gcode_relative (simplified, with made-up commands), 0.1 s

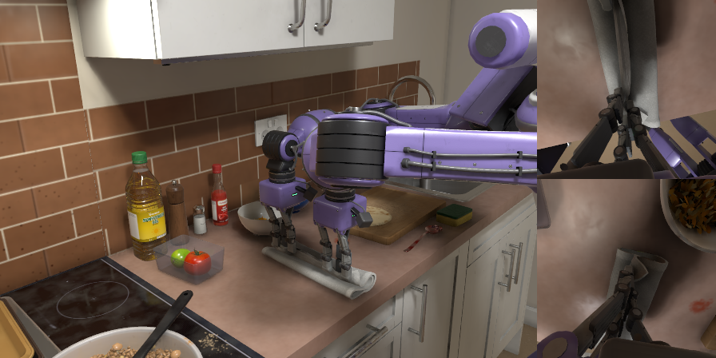R 534 -299 46, -1 2 -100, -73 -68 0, 0. L 418 -160 50, 0 -2 -100, -73 -68 1, 0. Camera 551 791 562, 2 -95 -30, -100 -1 -4

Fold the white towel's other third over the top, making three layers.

T1 G91 G1 X0.3 Y-0.3 Z0.0 A0.1 B0.0 C-0.1 S26.0
T2 G91 G1 X0.4 Y-0.2 Z0.4 A0.0 B0.0 C0.0 S26.5
